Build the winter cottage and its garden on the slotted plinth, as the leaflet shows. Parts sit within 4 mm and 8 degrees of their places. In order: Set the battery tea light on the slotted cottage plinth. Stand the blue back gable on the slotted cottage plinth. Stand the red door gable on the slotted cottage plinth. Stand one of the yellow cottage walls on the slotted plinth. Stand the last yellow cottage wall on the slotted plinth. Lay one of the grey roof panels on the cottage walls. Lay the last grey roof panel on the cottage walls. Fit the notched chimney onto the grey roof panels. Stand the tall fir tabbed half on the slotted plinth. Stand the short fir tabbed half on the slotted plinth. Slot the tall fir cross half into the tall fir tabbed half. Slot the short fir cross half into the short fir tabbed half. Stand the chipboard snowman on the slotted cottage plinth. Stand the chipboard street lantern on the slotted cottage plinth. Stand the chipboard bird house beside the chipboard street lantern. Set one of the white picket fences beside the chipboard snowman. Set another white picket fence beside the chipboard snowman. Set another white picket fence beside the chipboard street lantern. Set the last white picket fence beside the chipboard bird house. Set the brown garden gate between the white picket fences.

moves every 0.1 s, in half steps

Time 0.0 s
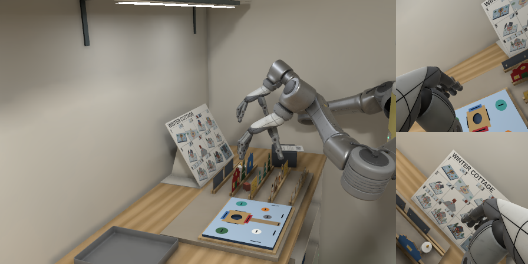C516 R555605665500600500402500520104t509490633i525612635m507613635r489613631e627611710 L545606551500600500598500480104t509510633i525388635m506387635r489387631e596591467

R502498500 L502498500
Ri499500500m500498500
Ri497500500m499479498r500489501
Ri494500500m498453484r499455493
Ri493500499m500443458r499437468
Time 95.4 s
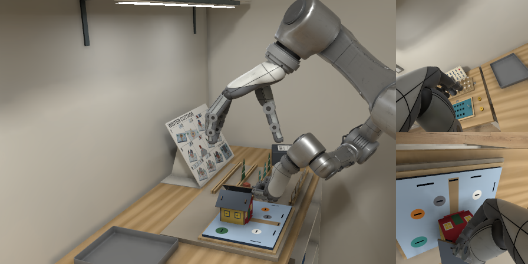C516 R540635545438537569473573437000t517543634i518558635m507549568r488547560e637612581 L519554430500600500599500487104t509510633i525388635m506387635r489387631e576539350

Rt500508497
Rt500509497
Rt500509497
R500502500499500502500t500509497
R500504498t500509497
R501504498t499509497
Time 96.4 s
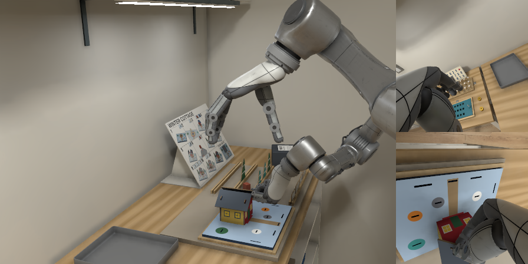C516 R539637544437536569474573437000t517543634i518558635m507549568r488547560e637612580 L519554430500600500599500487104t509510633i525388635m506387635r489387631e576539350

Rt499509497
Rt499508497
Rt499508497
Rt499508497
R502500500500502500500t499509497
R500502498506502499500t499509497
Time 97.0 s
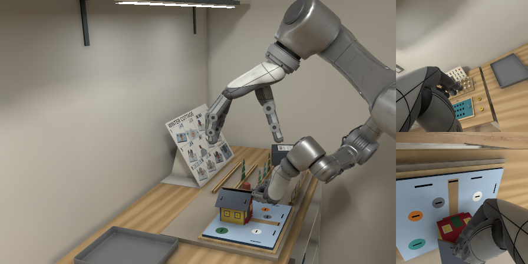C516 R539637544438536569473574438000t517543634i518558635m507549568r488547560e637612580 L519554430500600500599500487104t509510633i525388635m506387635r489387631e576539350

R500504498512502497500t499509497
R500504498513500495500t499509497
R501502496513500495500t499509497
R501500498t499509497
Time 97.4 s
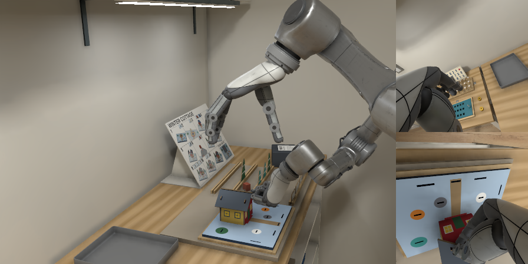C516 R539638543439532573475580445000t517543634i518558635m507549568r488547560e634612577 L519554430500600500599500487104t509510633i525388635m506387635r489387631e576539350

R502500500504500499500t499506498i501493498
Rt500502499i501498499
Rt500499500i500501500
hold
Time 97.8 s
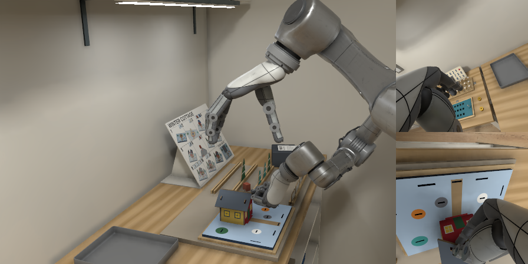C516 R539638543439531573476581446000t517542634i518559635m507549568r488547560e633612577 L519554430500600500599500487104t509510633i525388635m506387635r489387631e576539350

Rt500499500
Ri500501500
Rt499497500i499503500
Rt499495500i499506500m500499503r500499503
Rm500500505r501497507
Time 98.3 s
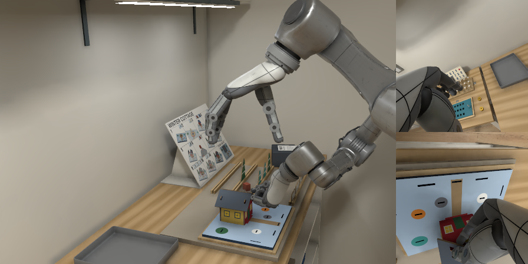C516 R539638543439531573476581446002t516538634i517563635m507548570r489546562e633612577 L519554430500600500599500487104t509510633i525388635m506387635r489387631e576539350

Rm500499508r501497507
Rm500499506r500498506
Rt500499500i500501500m500501504r500500504
Rm500500502r500500503
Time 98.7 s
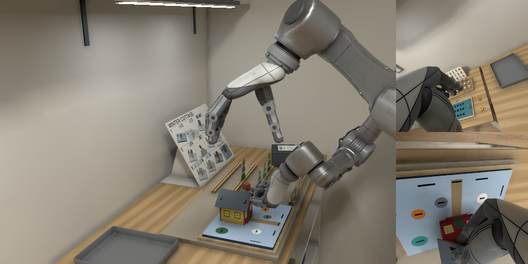C516 R539638543439531573476581446005t516536634i517565635m507548577r489544570e633612577 L519554430500600500599500487104t509510633i525388635m506387635r489387631e576539350

Rm500500502
Rm500499503
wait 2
R515494486
R525484474498502499500
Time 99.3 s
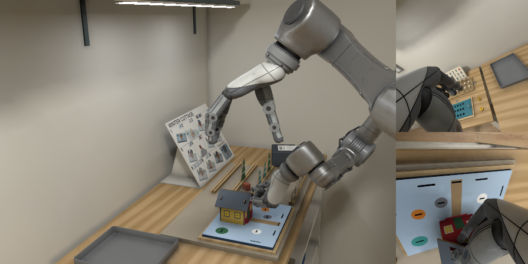C516 R539638542439531573476581446005t516535634i517566635m507547580r489544571e633613576 L519554430500600500599500487104t509510633i525388635m506387635r489387631e576539350

R527470473489508498500
R523458484481516496500
R518458508474520494500
R510466533472522492500t500498500i500502500
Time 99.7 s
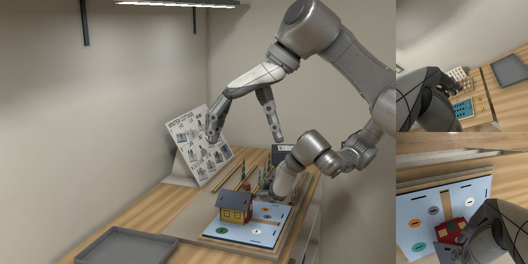C516 R544632538445540574473576440005t516535634i517566635m507547580r489544571e633615573 L519554430500600500599500487104t509510633i525388635m506387635r489387631e576539350

R503482551472524492500t499495500i499505500
R499494558472524494500t499492500i499508500
R495502559472524494500t499493500i499508500
R493506557472524492500i500505500
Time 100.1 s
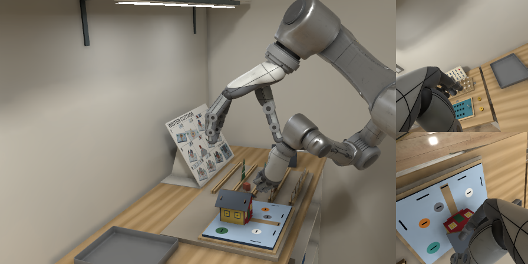C516 R545630550463560571465561429016t515528634i516573635m507547580r489544571e636615574 L519554430500600500599500487104t509510633i525388635m506387635r489387631e576539350

R493508557473524492500
R493508557472522494500
R493510559472522494500
R493510559472524494500
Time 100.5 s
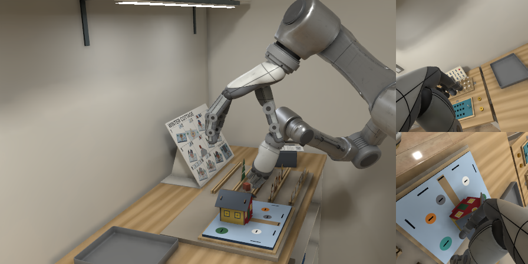C516 R543633562478576561456548424018t515527634i516575635m507547580r489544571e637614577 L519554430500600500599500487104t509510633i525388635m506387635r489387631e576539350

R493510559472524494500
R493510559472522494500e492498502
R491510560472522494500
R491510558472522494500
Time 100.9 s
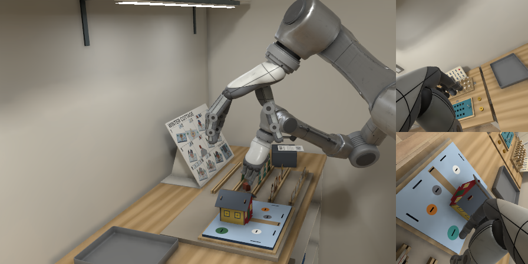C516 R542635572490587549446536424018t515527634i516575635m507547580r489544571e637614578 L519554430500600500599500487104t509510633i525388635m506387635r489387631e576539350

R493510559472524492500
R493510559472524492500
R494510561474522494500
R494510561474522494500
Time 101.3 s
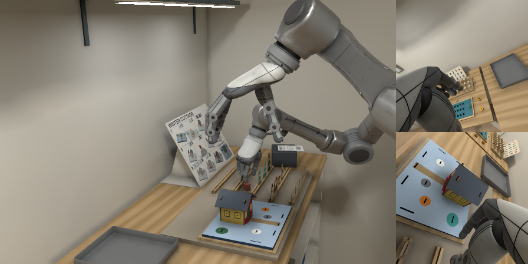C516 R540639586503596527434522429018t515527634i516575635m507547580r489544571e634611580 L519554430500600500599500487104t509510633i525388635m506387635r489387631e576539350

R495512559472524494500
R495512559472524494500
R495514559472522494500
R495516559474522494500
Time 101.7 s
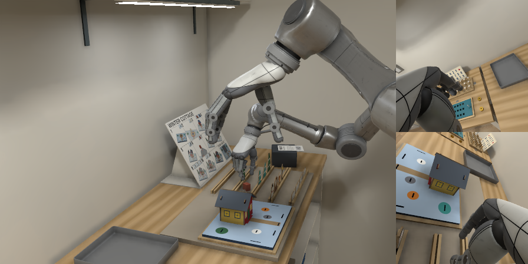C516 R539642597511599505423512437018t515527634i516575635m507547580r489544571e630608584 L519554430500600500599500487104t509510633i525388635m506387635r489387631e576539350

R495518559474522494500
R496522554474522494500
R499528539476520495500
R503534524483516496500
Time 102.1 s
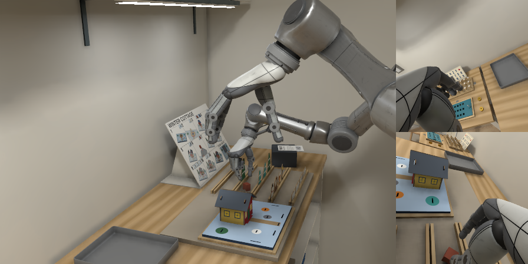C516 R538647608515597483414504449018t515527634i516575635m507547580r489544571e625603588 L519554430500600500599500487104t509510633i525388635m506387635r489387631e576539350

R504522509491508498500
hold
hold
hold
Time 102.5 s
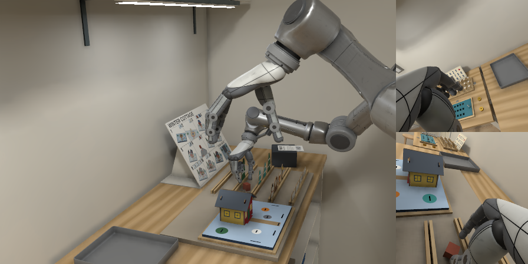C516 R538650609515596479413503452018t515527634i516575635m507547580r489544571e624602588 L519554430500600500599500487104t509510633i525388635m506387635r489387631e576539350

R502498500
R504504499
R505512497500502500500e495504489
R507520494t501505500i500497500
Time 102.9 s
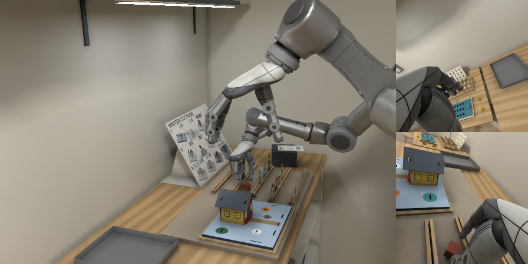C516 R539651609515597479413503452018t515527634i516575635m507547580r489544571e624603587 L519554430500600500599500487104t509510633i525388635m506387635r489387631e576539350

R506522492t501506500i500495500
R505516495t501506500
Rt501505500i500495500
Rt501504500i500495500
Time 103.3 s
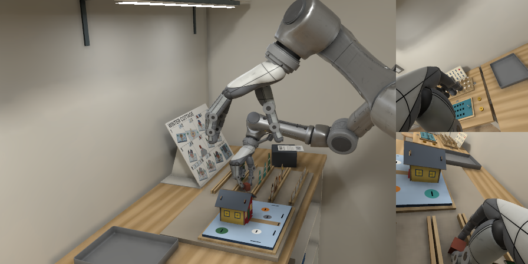C516 R539656608515596479412503452009t516533634i517570636m507547580r489544571e625604586 L519554430500600500599500487104t509510633i525388635m506387635r489387631e576539350

Rt501504500i500495500
Rt500501499i500498499
Rt500505498i501494498m500500498r500500498
Rm500500496r500500497
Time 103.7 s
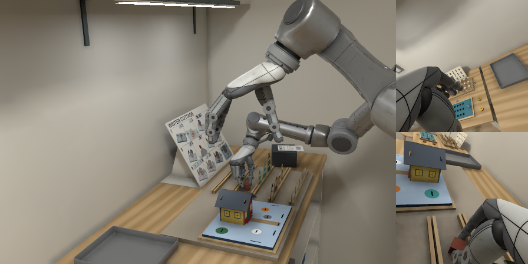C516 R539655608515596479412503452006t516535634i517567635m507547579r489544570e625604586 L519554430500600500599500487104t509510633i525388635m506387635r489387631e576539350

Rt500506499r500500497
Rt500506499m500500497r500500497
R502486500t500506499m500500497r500500497
R502466500t500505499m500500497r500501497
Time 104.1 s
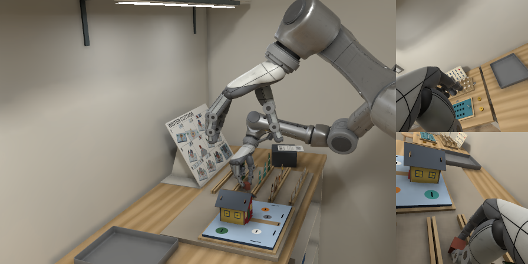C516 R539654608515596479412503452006t516535634i517567635m507547574r489544566e625604586 L519554430500600500599500487104t509510633i525388635m506387635r489387631e576539350

R498448482500508500500
R492436455500522500500m500500498r500501498
R487432427500532500500
R484432411498536500500
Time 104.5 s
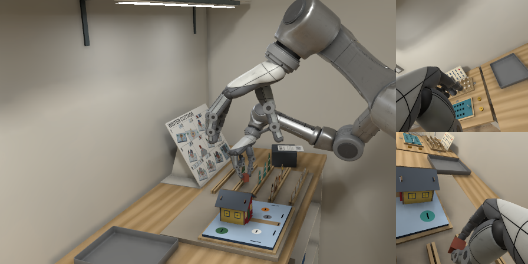C516 R537641597511597477405503468006t516535634i517567635m507547572r489545563e629609581 L519554430500600500599500487104t509510633i525388635m506387635r489387631e576539350

R482434406498538500500e498538429
R479438402500538500500e490532420
R479440400500538500500e483526420
R479440402500538500500e481518426
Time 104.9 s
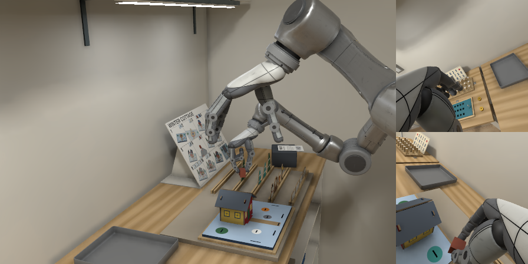C516 R532628577504597475400503496006t516535634i517567635m507547572r489545563e628616565 L519554430500600500599500487104t509510633i525388635m506387635r489387631e576539350

R479444402498538500500e487510452
R478448398498538500500e492502481
R480464396500538500500e494500491
R480486396500536500500e489502480
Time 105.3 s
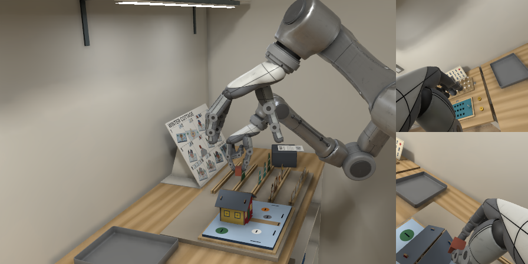C516 R528619558497597475402503521006t516535634i517567635m507547572r489545563e626617558 L519554430500600500599500487104t509510633i525388635m506387635r489387631e576539350

R483514416498532500500e497502488
R490542449498526500500e513504505
R498546482498516500500e518506506
R501526498
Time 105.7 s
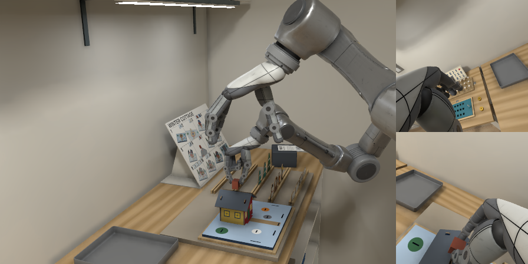C516 R524626545493597475408503540006t516535634i517567635m507547572r489545563e628619557 L519554430500600500599500487104t509510633i525388635m506387635r489387631e576539350

hold
hold
hold
R502504501500502498500
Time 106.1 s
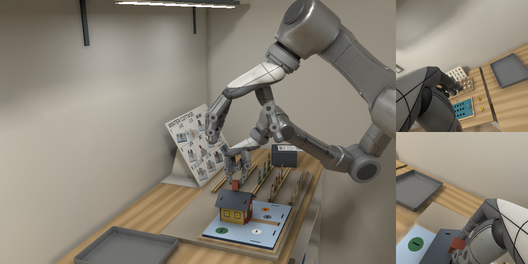C516 R524626545493597475408503540006t516535634i517567635m507547572r489545563e629619557 L519554430500600500599500487104t509510633i525388635m506387635r489387631e576539350

R503510503497504497500
R503510503
R502510501
R502508501
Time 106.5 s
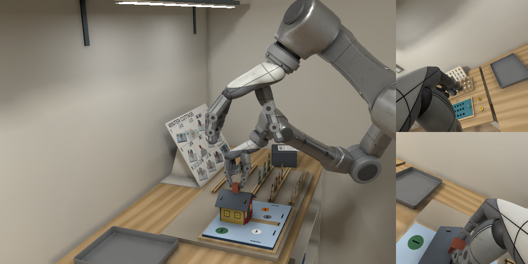C516 R525629545494596474409505541006t516535634i517567635m507547572r489545563e629619556 L519554430500600500599500487104t509510633i525388635m506387635r489387631e576539350

R502504501
R502502501
hold
hold
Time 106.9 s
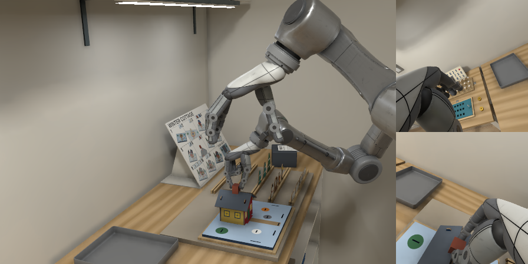C516 R525630545494596474409505541006t516535634i517567635m507547572r489545563e630619556 L519554430500600500599500487104t509510633i525388635m506387635r489387631e576539350

Rt500504499i500497499
Rt500501500i500499500
Rt500499500i500501500
hold
Rt500499500i500501500
Rt500499500i500501500
Rt500497500i500503500
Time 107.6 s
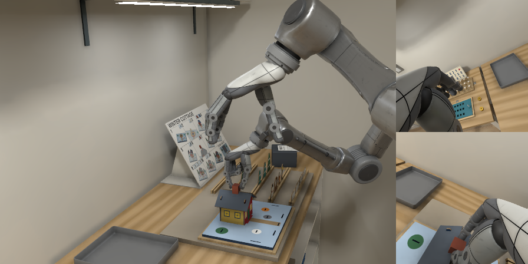C516 R525630545494596474409505541009t516533634i517569635m507547572r489545563e630619556 L519554430500600500599500487104t509510633i525388635m506387635r489387631e576539350

Rt499493500i500506500m500500502r500499502
Rm500499504r500499505
Rm500498504r500499506
Rm499500505r500500505
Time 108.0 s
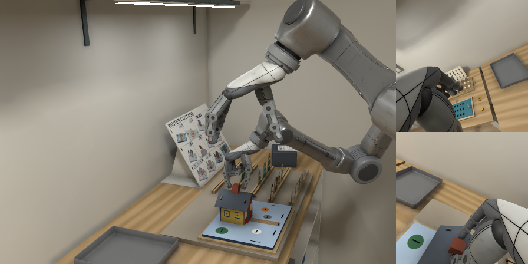C516 R525630545494596474409505541018t515527634i517575635m507546576r489544568e630619556 L519554430500600500599500487104t509510633i525388635m506387635r489387631e576539350

Rm499501504r500500503
Rm500501502
Ri499500500m500501502
hold
hold
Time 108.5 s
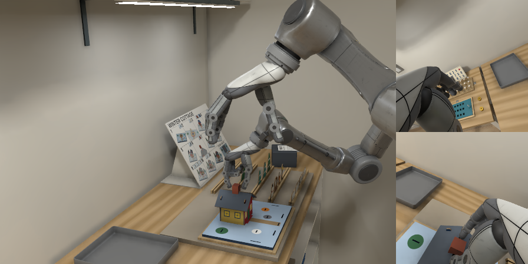C516 R525630545494596474409505541019t515526634i516576636m507547580r489544571e630619556 L519554430500600500599500487104t509510633i525388635m506387635r489387631e576539350

R504480507
R506462517
R510462545504500499500
R517476574508500498500t500503500i500498500
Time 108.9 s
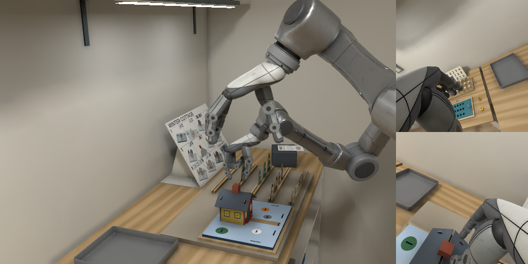C516 R526623552494597476409504541019t515526634i516576636m507547580r489544571e628618559 L519554430500600500599500487104t509510633i525388635m506387635r489387631e576539350

R520488596510500498500t501506500i500494500
R522496604510500500500
R522498606510500500500t501505500i500494500
R522500604510500500500t500502500
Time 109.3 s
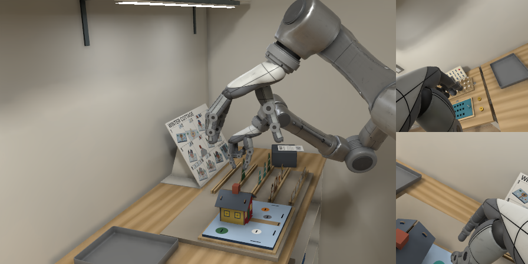C516 R530623574495598483409502541009t516533634i516569636m507547580r489544571e633616571 L519554430500600500599500487104t509510633i525388635m506387635r489387631e576539350

R522504604510500500500t501505499i501495499m500500499r500500499
R522504604510500500500t500501500i500498500m500499500r500500501
R522504604512500499500t500501500i500498500r500500501
R522506604512500499500t500504499i500495499m500500498r500500498
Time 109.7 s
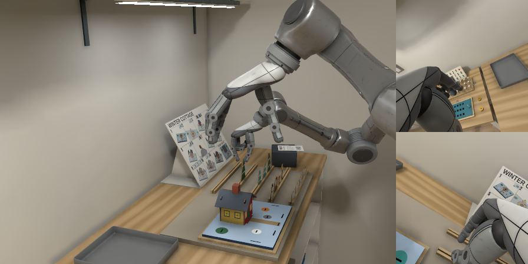C516 R534624596495599491409500541005t516535634i517566636m507546580r489544571e638612582 L519554430500600500599500487104t509510633i525388635m506387635r489387631e576539350

R522508602510500500500t500501500i500498500m500501500r500499500
R522508602510500500500i500501500r500500501
R522512602510500500500
R521516598510500500500
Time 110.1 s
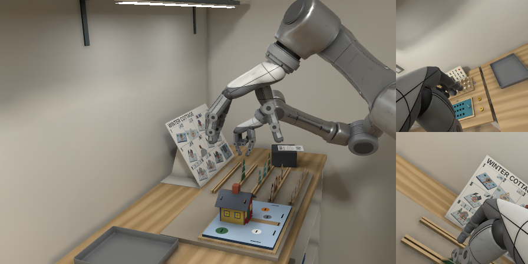C516 R538627619496600497409498541004t516536634i517565635m507548580r489544572e644607591 L519554430500600500599500487104t509510633i525388635m506387635r489387631e576539350

R516524576510500500500
R511528549
R507520521504500499500
hold
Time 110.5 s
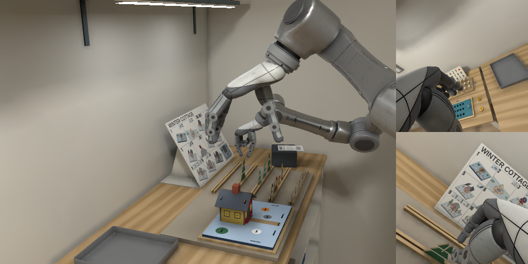C516 R540632628497600501408497540004t516536634i517565635m507548580r489544572e646606594 L519554430500600500599500487104t509510633i525388635m506387635r489387631e576539350

hold
hold
hold
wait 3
R501496498
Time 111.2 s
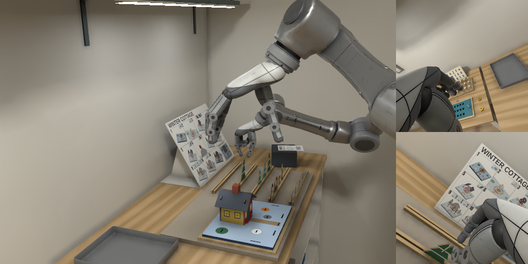C516 R540632628497600502409497540004t516536634i517565635m507548580r489544572e646606594 L519554430500600500599500487104t509510633i525388635m506387635r489387631e576539350

hold
hold
hold
R500510500
R500522500500502502500
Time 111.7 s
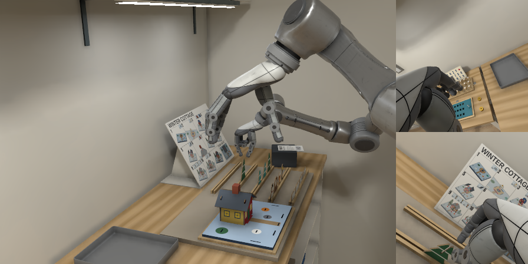C516 R540632628497600502409496540004t516536634i517565635m507548580r489544572e646606594 L519554430500600500599500487104t509510633i525388635m506387635r489387631e576539350

R502530500
R502532500t500501500i500499500
R500530500500500500500t501505500i500496500
R500526500
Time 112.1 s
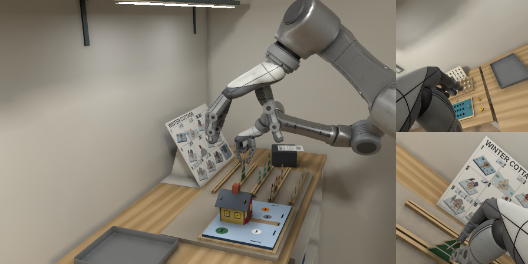C516 R540639628496600501409496541002t516537634i517564635m507548580r489544572e647608591 L519554430500600500599500487104t509510633i525388635m506387635r489387631e576539350

R502514500t501504500i501496500
Rt501504500i501496500
R501498498i500496500
Rt501504500i500496500
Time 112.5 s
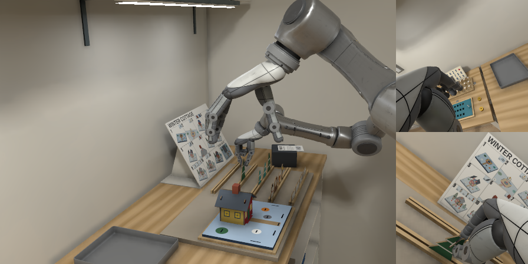C516 R540641628496600502409496541000t517542634i518560636m507548580r489544572e647608591 L519554430500600500599500487104t509510633i525388635m506387635r489387631e576539350

Rt500502499i500498499r500500499
Rt500505498i501495498m500499497r500500497
R502496500t500505498r500500497
R502478500t500506498i501494498m500500496r500500497
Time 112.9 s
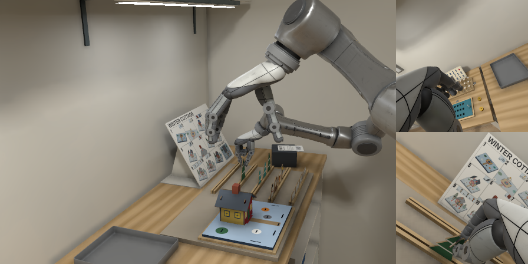C516 R540641628496600502409496541000t517543634i518559635m507547578r489544569e647608591 L519554430500600500599500487104t509510633i525388635m506387635r489387631e576539350

R501456494t500506498m500500497r500500497
R494442464t500505498m500500497r500500497
R485440436t500505498m500500497r500500497
R477448411
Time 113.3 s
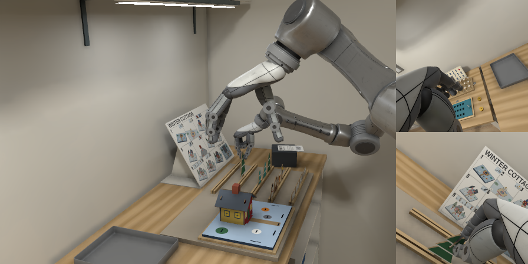C516 R538631621496600502409496541000t517543634i518558635m507547574r489544565e645608591 L519554431500600500599500487104t509510633i525388635m506387635r489387631e576539350

R475456399500500500500t500506499m500501498r500501498
R474458395500500502500
R474458395
R474458397
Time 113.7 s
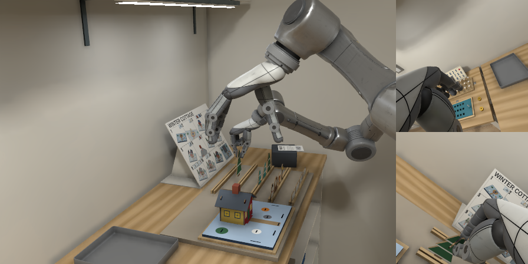C516 R532622599495600502409494541000t517543634i518558635m507548572r489545564e637611583 L519554430500600500599500487104t509510633i525388635m506387635r489387631e576539350

R474460397500500500500
R474460397e446498461
R474460395e443496460
R474460397500500500500
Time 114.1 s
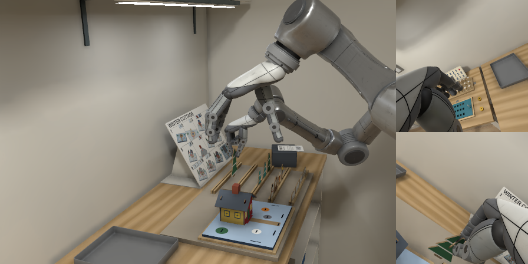C516 R526614577495600503409494542000t517543634i518558635m507548572r489545564e626611575 L519554430500600500599500487104t509510633i525388635m506387635r489387631e576539350

R475460399t500505498
R475460399t500505498
R474460397500500500500t500505498
R474460397t500506498
